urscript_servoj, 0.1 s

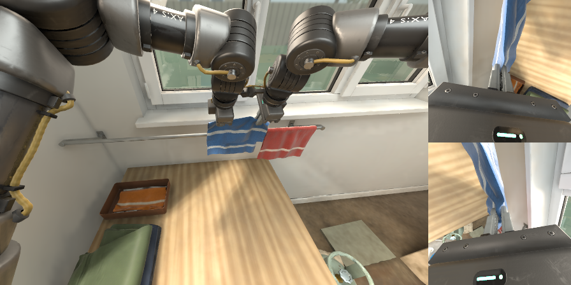R joints 128 21 -109 100 -69 7 72, 607 -137 475, 47 7 -88, 87 13 48, 9. L joints 132 -5 -113 88 -71 15 99, 585 5 474, 47 7 -88, -87 -12 -48, 2. Torso joints 797. Base. Head 3 39. Camera 136 4 744, 78 4 -63, 5 -100 0
servoj([2.2371, 0.3598, -1.9052, 1.7494, -1.2036, 0.1241, 1.2610]) # right
rq_move(234) # right
servoj([2.3083, -0.0830, -1.9729, 1.5295, -1.2314, 0.2603, 1.7238]) # left
rq_move(249) # left
set_torso([0.797])
set_base([0.000, 0.000, 0.0000])
set_head([0.0512, 0.6805])

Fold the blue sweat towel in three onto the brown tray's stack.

servoj([2.3168, 0.4029, -1.8689, 1.8998, -1.2329, 0.1184, 1.3660]) # right
rq_move(242) # right
servoj([2.4183, -0.0912, -1.9564, 1.6526, -1.2176, 0.2848, 1.8420]) # left
rq_move(245) # left
